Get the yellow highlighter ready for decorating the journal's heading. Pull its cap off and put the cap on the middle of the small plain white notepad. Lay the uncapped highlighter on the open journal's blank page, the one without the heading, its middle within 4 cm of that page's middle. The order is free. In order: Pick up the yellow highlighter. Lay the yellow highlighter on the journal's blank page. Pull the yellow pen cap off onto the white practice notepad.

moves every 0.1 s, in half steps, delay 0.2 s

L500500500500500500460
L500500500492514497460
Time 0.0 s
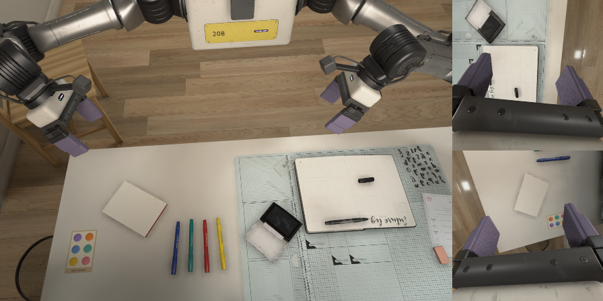C562 R424643334545586477501474403094e362644402 L555652351451586484510524597094e640653391

L500500500479536493460
L500500500465562490500
L500500500453582486460
L500500500448592483460
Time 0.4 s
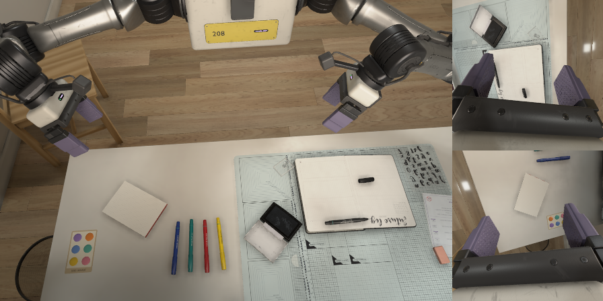C562 R424643334545586477501474403094e362644402 L555652351451586484527532591084e640653391

L500500500446594481464
L500500500444594481500
L500500500444596483500
L500500500446596483500
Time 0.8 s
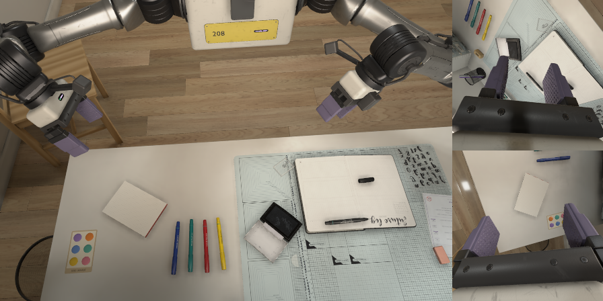C562 R424643334545587477501474403094e362644402 L555652351451586484577551539048e639655390

L500500500446596481500
L500500500444594481500
L500500500444596483500
L500500500446596483500
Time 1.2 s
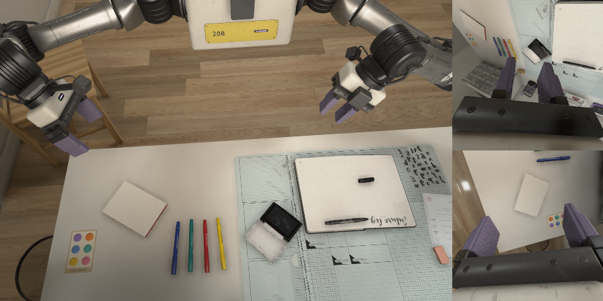C562 R424643334545587477501474403094e362644402 L555652351451586484583540461034e638657389

L500500500446596481500
L500500500446594481500
L498500500444594483500
L500500500444596483500
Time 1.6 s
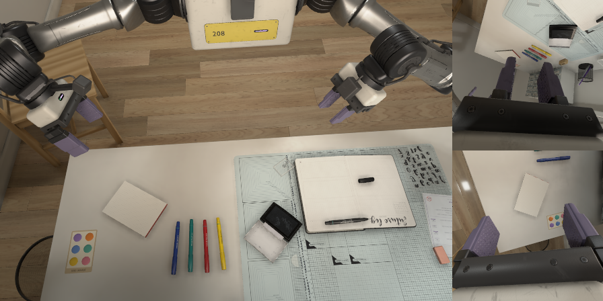C562 R424643334545587477501474403094e362644402 L555652351451586484539505408034e637660389

L500500500446596481500
L500500500450588482500
L500500498455578486500
L485506490467554488500
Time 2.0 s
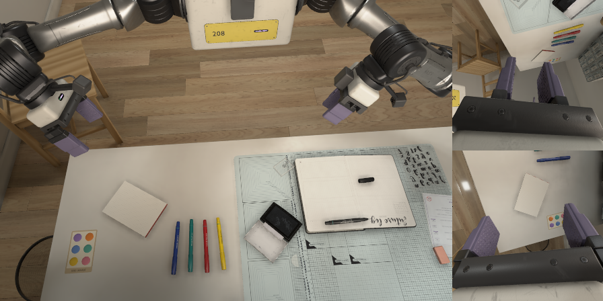C562 R424643334545587477501474403094e362644402 L555652351451586484471467410034e636661388

L465514473480528485500
L443524458482514482500
L430528447481510477500
L430530445479510475500
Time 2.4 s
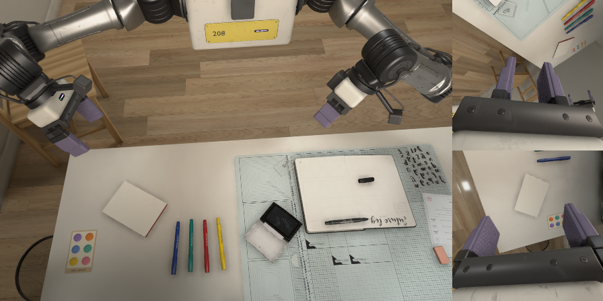C562 R424643334545587477500474403094e362644402 L550654347454587482440455433034e632663384

L434530449477510473500
L440530452475510473500e445478455
L441528454475510473500e455466460
L445526455475510473500e454470464
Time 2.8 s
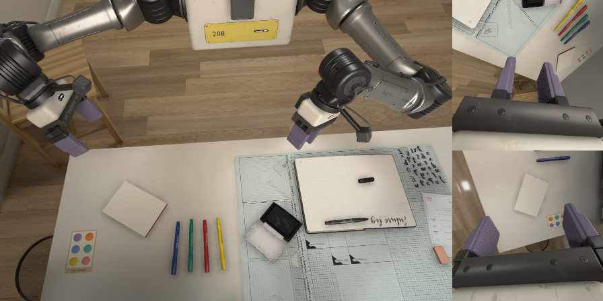C562 R424643334545587477501474403094e362644402 L536660336469591472427458445034e618662371

L447526455475512473500e446480465
L447528455475512473500
L447528457477512473500
L447528457475510473500
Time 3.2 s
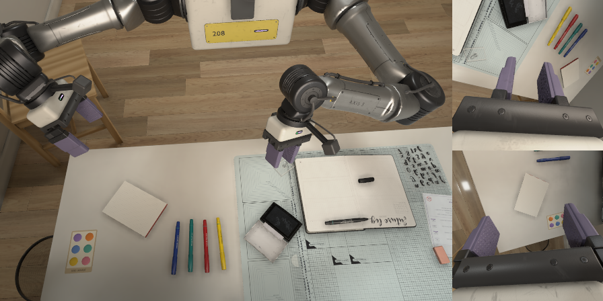C562 R424643334545587477501474403094e362644402 L525666327484589458416465459034e607656363

L445530457475510475500
L443532455475512475500
L442532452475512475500
L440536450475512475500
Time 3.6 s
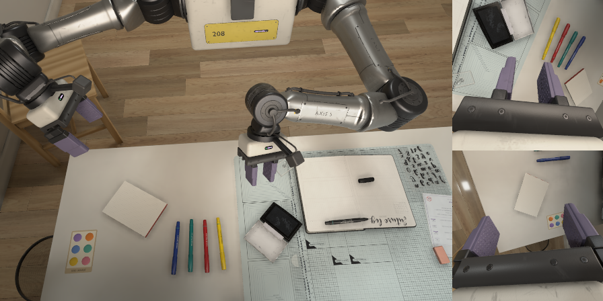C562 R424643334545587477501474403094e362644402 L513672318497583444407477471034e595654358

L434538449475512475500
L432540449477512475500
L434540451480510479500
L445536459484508486500
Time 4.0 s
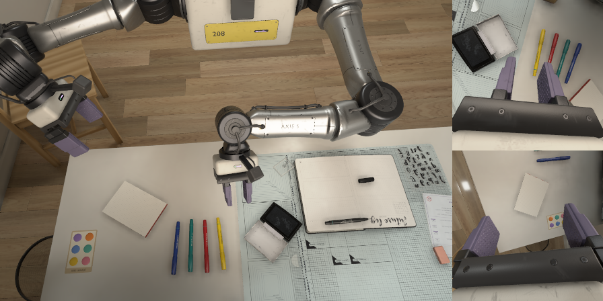C562 R424643334545587477501474403094e362644402 L500679307506572431402491482034e580653354

L460528469489504491500
L476518481495502495500
L489508493
hold
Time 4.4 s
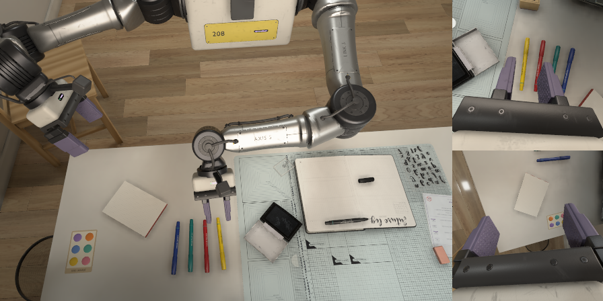C562 R424643334545587477501474403094e362644402 L490686299510564424401500487034e566654353

hold
L502530496
L503556494
L502570496
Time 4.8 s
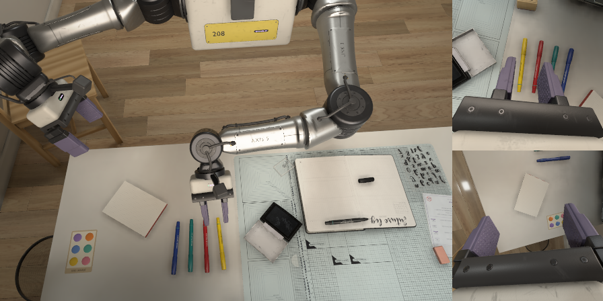C562 R424643334545586477501474403094e362644402 L489687299509564423401500488034e564654353

L502564498498500500500
L502558498
L502550498
L500542500
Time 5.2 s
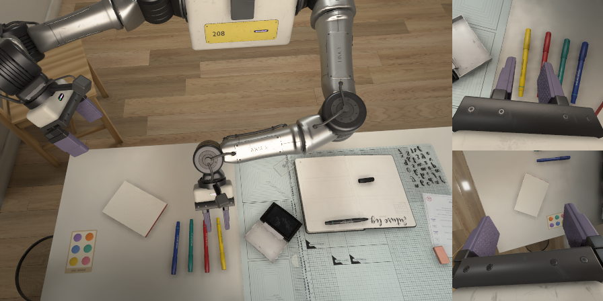C562 R424643334545587477500474403094e362644402 L490701298510563423401500488034e564661354

L500534500
L500524500
L500518500
hold
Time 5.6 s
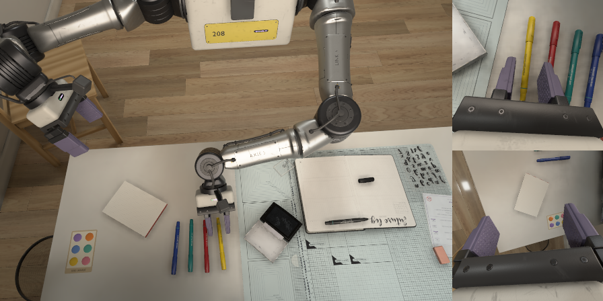C562 R424643334545587477501474403094e362644402 L490709298510563423401500488034e563666355

hold
L500500500
hold
R500500500500500500460 L500500500500500500466
R500500500500500500460
R500500500500500500460
R500500500500500500460
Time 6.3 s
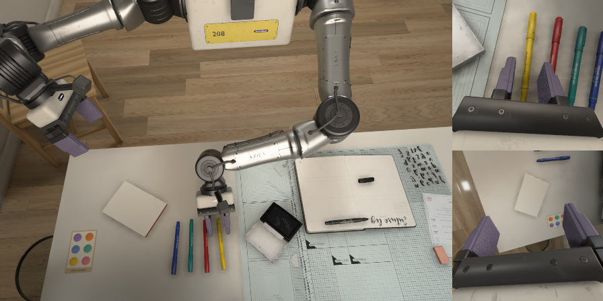C562 R424643334545587477501474403094e362644402 L490710298509563423401500488034e563667356

R500500500500500500462
hold
hold
hold
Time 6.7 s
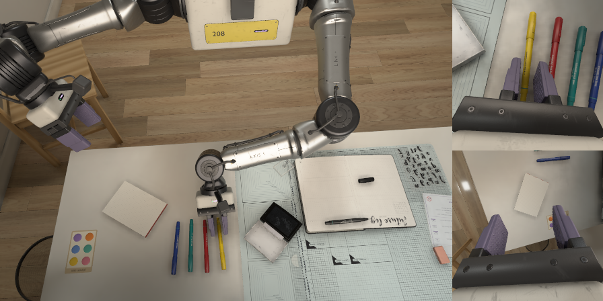C562 R424643334545587477500474403062e362644402 L490710298509563423401500488017e563667356

hold
hold
L500498500
L500484502
R500502500 L499468504
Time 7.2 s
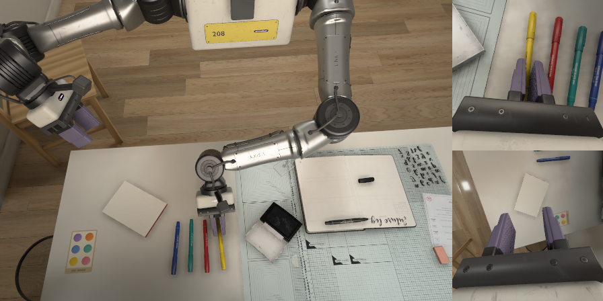C562 R424643334545586477501474403042e362644402 L490710298509563423401500488009e563667356

R504514502 L501456508502506500500
R508528503500498498500 L502452514504514499500
R513538506501496494500 L503450523506524497500
R519544506501494492500 L502452533506532497500
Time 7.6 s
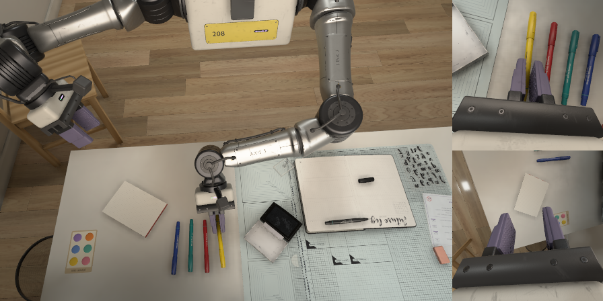C562 R424644334545586477501474403042e362644402 L490705299508563423401500489009e564664355

R526548505501494492500 L501458536506536497500
R530552504501494492500 L503466539506536497500
R534552502501492490500 L503472539507538495500
R536550503501492490500 L503478541505538495500
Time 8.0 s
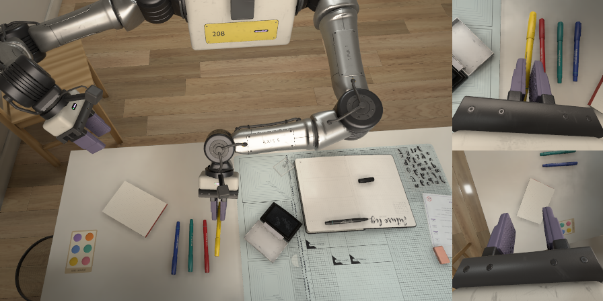C562 R428652335549584479503475403042e361646405 L490695305494566426401502510009e573658354

R540546503501492490500 L503482541504538497500
R542544503502490488500 L505486543502536496500
R544542502502490488500 L505488541501538496500
R546540500502490488500 L505490541501538496500
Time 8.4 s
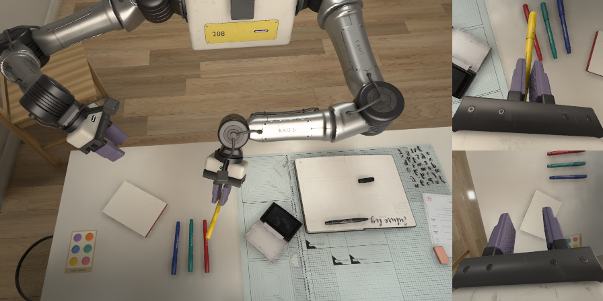C562 R436663336556581483506475403042e362650405 L491690314477569432407505537009e583653354

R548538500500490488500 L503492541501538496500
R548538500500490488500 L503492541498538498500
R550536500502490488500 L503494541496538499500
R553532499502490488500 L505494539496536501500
